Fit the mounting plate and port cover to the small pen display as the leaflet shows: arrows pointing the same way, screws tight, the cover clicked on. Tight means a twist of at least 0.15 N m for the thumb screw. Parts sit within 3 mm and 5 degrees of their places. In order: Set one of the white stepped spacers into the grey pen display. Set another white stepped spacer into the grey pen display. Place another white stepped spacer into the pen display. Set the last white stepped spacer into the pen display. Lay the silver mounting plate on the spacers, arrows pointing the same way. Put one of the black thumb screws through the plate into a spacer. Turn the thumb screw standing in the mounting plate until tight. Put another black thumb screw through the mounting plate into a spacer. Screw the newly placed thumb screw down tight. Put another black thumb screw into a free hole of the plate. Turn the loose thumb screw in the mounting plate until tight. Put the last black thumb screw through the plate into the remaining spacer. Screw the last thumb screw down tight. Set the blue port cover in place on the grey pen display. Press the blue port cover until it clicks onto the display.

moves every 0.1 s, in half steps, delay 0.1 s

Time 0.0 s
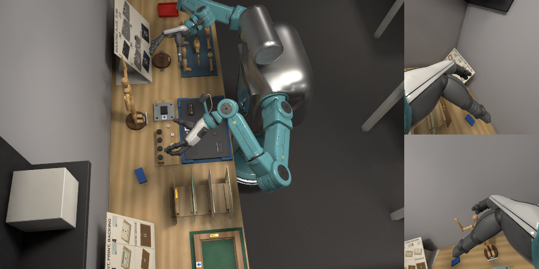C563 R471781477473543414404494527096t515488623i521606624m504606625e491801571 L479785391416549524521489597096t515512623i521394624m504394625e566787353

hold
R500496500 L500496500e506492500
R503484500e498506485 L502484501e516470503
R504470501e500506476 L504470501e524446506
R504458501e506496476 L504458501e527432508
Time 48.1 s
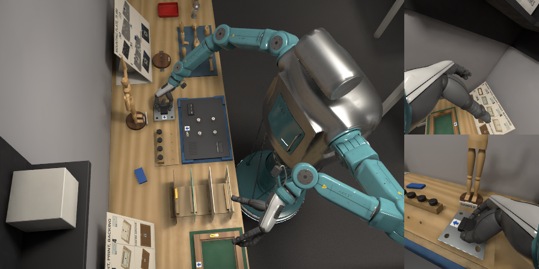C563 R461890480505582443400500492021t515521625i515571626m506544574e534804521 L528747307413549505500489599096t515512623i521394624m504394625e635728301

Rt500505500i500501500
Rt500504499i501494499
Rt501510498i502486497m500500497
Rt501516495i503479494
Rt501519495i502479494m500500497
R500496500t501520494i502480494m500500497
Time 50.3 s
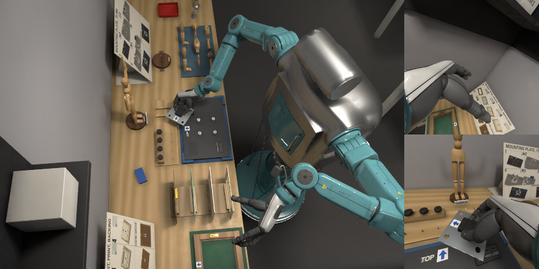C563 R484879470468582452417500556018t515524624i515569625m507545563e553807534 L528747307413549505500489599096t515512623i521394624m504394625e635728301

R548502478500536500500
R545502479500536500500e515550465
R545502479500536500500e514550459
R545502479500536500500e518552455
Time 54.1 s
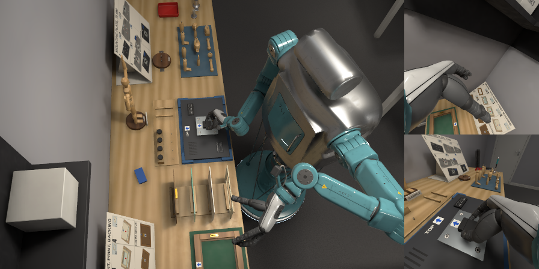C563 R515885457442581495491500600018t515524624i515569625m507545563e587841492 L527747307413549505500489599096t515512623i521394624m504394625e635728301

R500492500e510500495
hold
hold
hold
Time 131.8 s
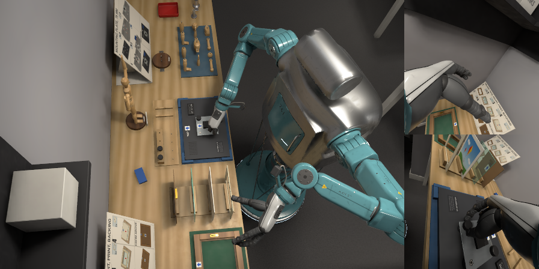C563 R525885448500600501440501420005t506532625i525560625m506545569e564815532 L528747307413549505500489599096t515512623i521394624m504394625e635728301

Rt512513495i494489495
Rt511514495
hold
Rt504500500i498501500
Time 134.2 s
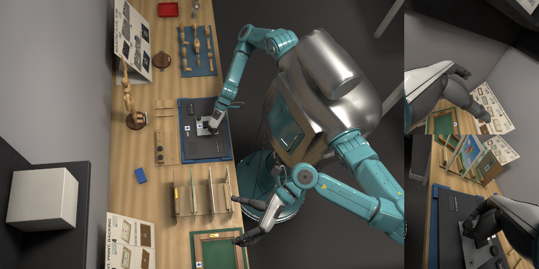C563 R525885448500600501440501420010t515529625i517563625m506545569e564815532 L527747307413549505500489599096t515512623i521394624m504394625e635728301

Rt501496500i498505500
Rt500496500
Rt495497500i505502500
Rt488501500i511499500
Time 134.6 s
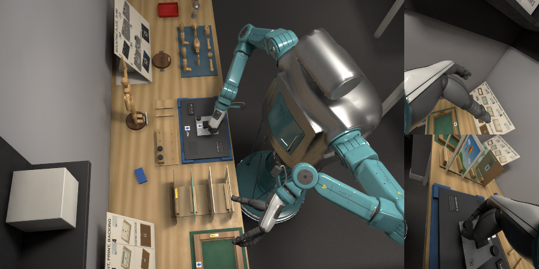C563 R525885448500600501440501420015t516526624i515567625m506545569e564815532 L528747307413549505500489599096t515512623i521394624m504394625e635728301

Rt484506500i515494500
Rt487508500i511493500
Rt496509500i504491499
Rt506512499i496488497
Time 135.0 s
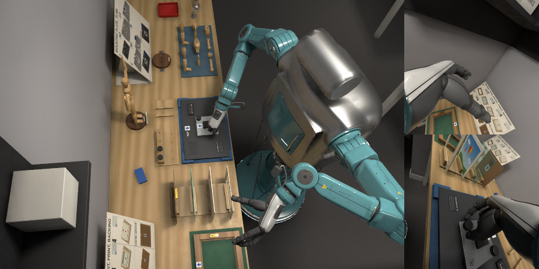C563 R525885448500600501440501420008t500531625i531562625m506545569e564815532 L528747307413549505500489599096t515512623i521394624m504394625e635728301

Rt511514498i493486496
Rt512509499i494490497
Ri494491497
Rt512508498i494491496
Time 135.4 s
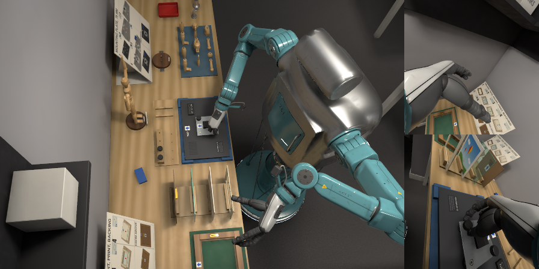C563 R525885448500600501440501420001t503535625i528557625m506545569e564815532 L528747307413549505500489599096t515512623i521394624m504394625e635728301

Rt512509497i494491495
Rt513511496i494490495
Ri493489495
Rt512513496
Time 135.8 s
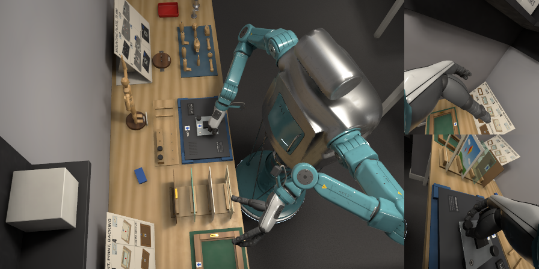C563 R525885448500600501440501420007t508531624i524561625m506545569e564815532 L528747307413549505500489599096t515512623i521394624m504394625e635728301

Rt511514495i495487495
Rt510515495i498487496
Rt504500499i497501500
Rt502497499i499504500
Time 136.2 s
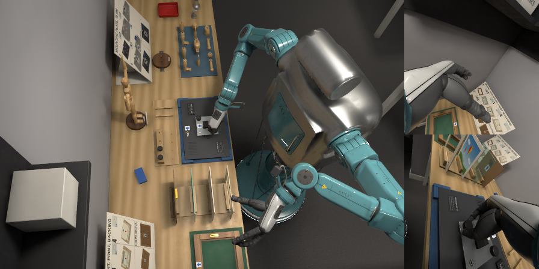C563 R525885448500600501440501420010t516529625i516563625m506545569e564815532 L527747307413549505500489599096t515512623i521394624m504394625e635728301

Rt501496500i499505500
Rt497497500i502503500
Rt491500500i509500500
Rt485504500i514496500
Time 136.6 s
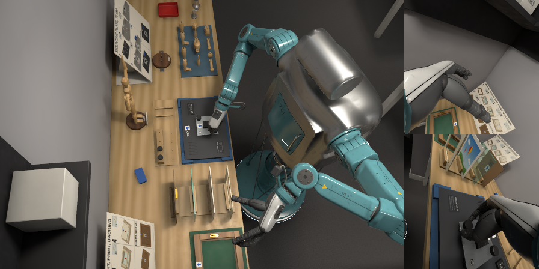C563 R525885448500600501440501420016t515525624i516568625m506545569e564815532 L528747307413549505500489599096t515512623i521394624m504394625e635728301

Rt485507500i514493500
Rt492508500i507492499
Rt502511499i499489498
Rt510514498i493487496
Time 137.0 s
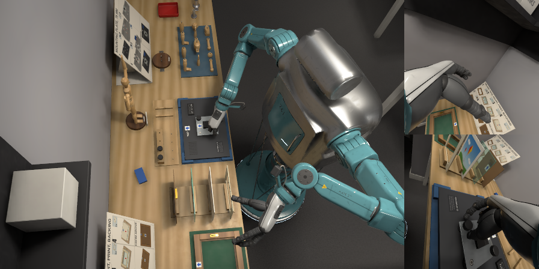C563 R525885448500600501440501420005t500532624i531560625m506545569e564815532 L528747307413549505500489599096t515512623i521394624m504394625e635728301

Rt511513498i493487496
Rt511508499i494491497
Rt512508499
Rt513508498i494491496
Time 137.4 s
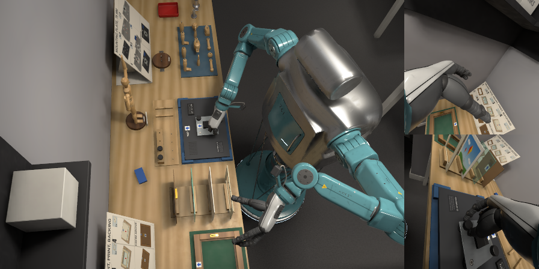C563 R525885448500600501440501420002t503534624i528558625m506545569e564815532 L528747307413549505500489599096t515512623i521394624m504394625e635728301

R500502500t513510497i494491495
Rt513511496i493490495
Rt512512496i493489495
Rt512514496
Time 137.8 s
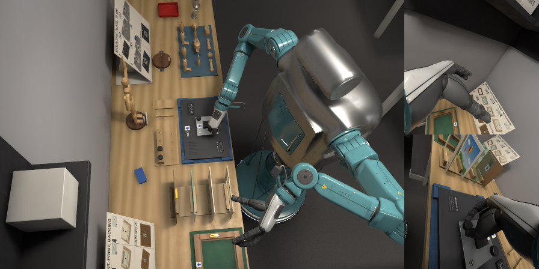C563 R525885448500600501440501420008t509530624i522562625m506545569e564815532 L528747307413549505500489599096t515512623i521394624m504394625e635728301

Rt510515495i497487496
hold
Rt503498499i499503500
Rt501495500i499505500
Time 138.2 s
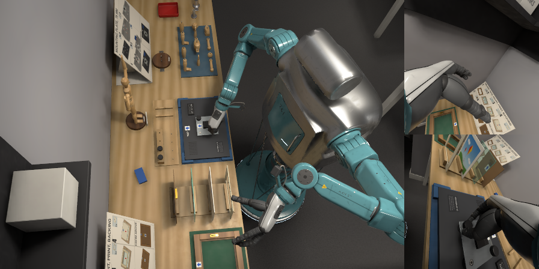C563 R525885448500600501440501420010t516529624i515563625m506545569e564815532 L528747307413549505500489599096t515512623i521394624m504394625e635728301

Rt499496500i500505500
Rt493498500i506502500
Rt487502500i512498500
Rt485506500i515493500
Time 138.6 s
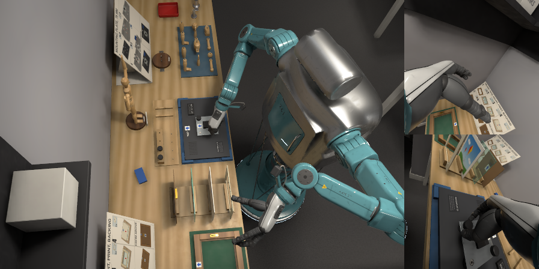C563 R525885448500600501440501420016t512525624i519568625m506545569e564816532 L528747307413549505500489599096t515512623i521394624m504394625e635728301

Rt489508500i510492500
Rt498510500i502491499
Rt507513499i495488497
Rt511514498i493486496
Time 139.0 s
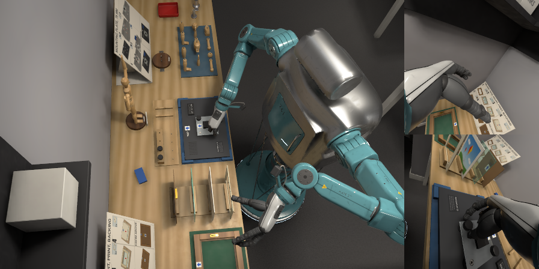C563 R525885448500600501440501420003t501534624i530558625m506545569e564816532 L528747307413549505500489599096t515512623i521394624m504394625e635728301

Rt511508499i494490497
Rt511507499
Rt512507498i494491496
Rt512508497i494491495
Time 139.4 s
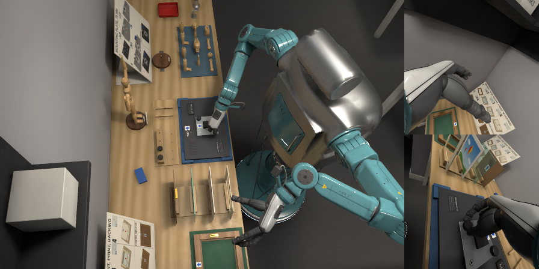C563 R525885448500600501440501420002t504534625i527558625m506545569e564816532 L528747307413549505500489599096t515512623i521394624m504394625e635728301

Rt512510497i493490495
Rt512511496
Rt512513495i495488495
Ri496487495
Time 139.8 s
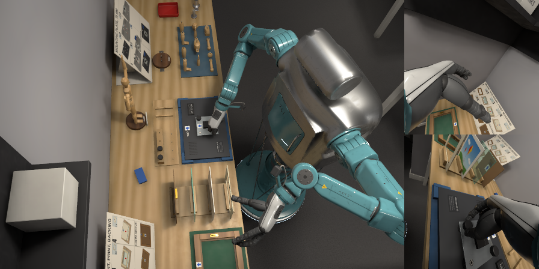C563 R525885448500600501440501420008t510530625i521562625m506545569e564816532 L528747307413549505500489599096t515512623i521394624m504394625e635728301

Rt509515495
Rt503499500i497502500
Rt502496500i499505500
Rt501496500
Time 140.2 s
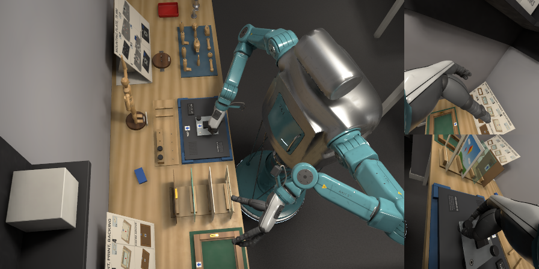C563 R525885448500600501440501420011t516528624i515564625m506545569e564815532 L528747307413549505500489599096t515512623i521394624m504394625e635728301

Rt496497500i503503500
Rt489500500i510499500
Rt484505500i514495500
Rt486508500i513493500
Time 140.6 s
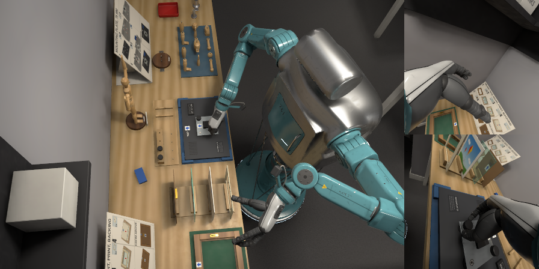C563 R525885448500600501440501420016t509525624i522567625m506545569e564816532 L528747307413549505500489599096t515512623i521394624m504394625e635728301

Rt495509499i506492499
Rt505512499i498489498
Rt511514498i493486496
Rt512509500
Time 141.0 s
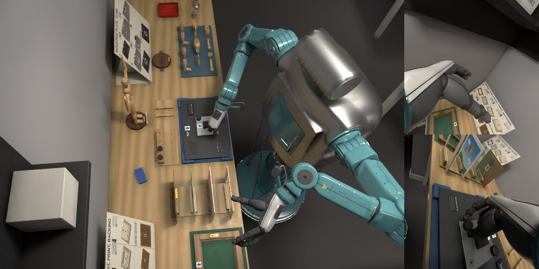C563 R525885448500600501440501420001t502535624i530557624m506545569e564816532 L528747307413549505500489599096t515512623i521394624m504394625e635728301

Rt511508499i494491497
Rt512509498i494491496
Rt512509497i493491495
Rt512510496i493490495
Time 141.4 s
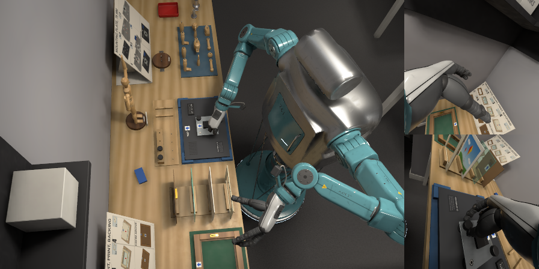C563 R525885448500600501440501420004t504533625i527559625m506545569e564815532 L528747307413549505500489599096t515512623i521394624m504394625e635728301

Rt513512496i494489495
Rt512513496i494488496
Rt511514496
Rt509515495
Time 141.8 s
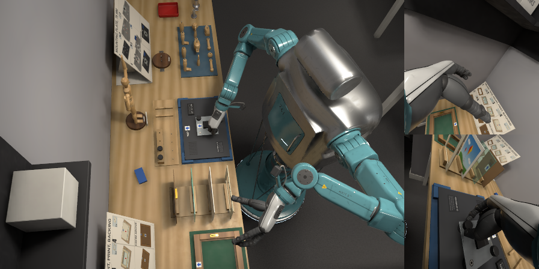C563 R525885448500600501440501420009t512529625i519562625m506545569e564816532 L528747307413549505500489599096t515512623i521394624m504394625e635728301

Rt504500500i498501500
Rt502497500i498503500
Rt501496500i498505500
Rt498497499i501504499
